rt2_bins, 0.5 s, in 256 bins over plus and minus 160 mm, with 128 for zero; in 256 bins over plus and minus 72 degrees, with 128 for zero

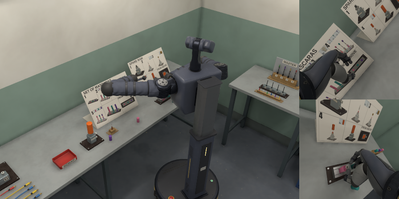R 483 -19 91, 2 9 -100, 93 -38 -2, 8, tips 17 31 106, 18 64 108, 6 43 72, -10 40 64, -21 39 57. L 468 280 170, 0 -1 -100, -100 0 0, 31, tips 15 -24 125, 24 -70 125, 7 -70 125, -10 -41 66, -22 -39 60. Base. Camera -1287 996 1494, 72 -36 -59, -45 -89 0

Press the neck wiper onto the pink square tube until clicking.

0 129 128 130 119 130 128 234 128 128 128 128 128 128 128 128 128 128 129 129 127 128 129 128 128 128 128 128 128 173 128 128 128 128 128 128 128 128 128 128 128 128 128 128 128 128 128 128
